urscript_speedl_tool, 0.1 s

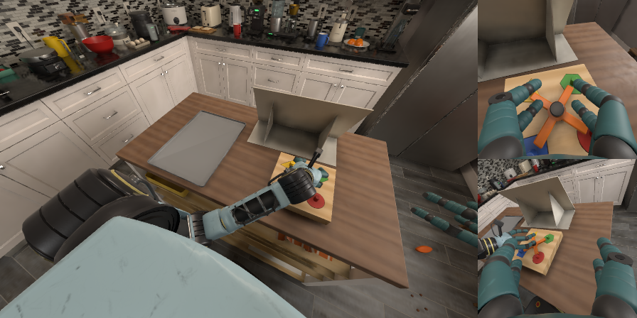R 431 321 124, -12 47 87, 96 29 -2, 112, tips 19 -66 131, 19 66 131, -19 66 131, -19 -66 131. L 248 462 325, 51 59 62, 77 0 -64, 45, tips 19 30 131, 19 -31 131, -19 -31 132, -19 31 131. Base. Head 35 51. Camera 1433, 0 78 63, 100 0 0

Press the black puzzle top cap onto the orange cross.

speedl(in_tool([0.000, 0.000, 0.000, 0.00, 0.00, 0.00]), a=5) # right
rq_move(0) # right
set_thumb([0.000, 0.000, 0.000]) # right
set_index([0.000, 0.000, 0.000]) # right
set_middle([0.000, 0.000, 0.000]) # right
set_ring([0.000, 0.000, 0.000]) # right
speedl(in_tool([0.036, 0.002, -0.154, 0.00, 0.00, 0.00]), a=5) # left
rq_move(152) # left
set_thumb([0.000, 0.000, 0.000]) # left
set_index([0.000, 0.000, 0.000]) # left
set_middle([0.000, 0.000, 0.000]) # left
set_ring([0.000, 0.000, 0.000]) # left
set_base([0.000, 0.000, 0.00])
set_head([0.00, 0.00])
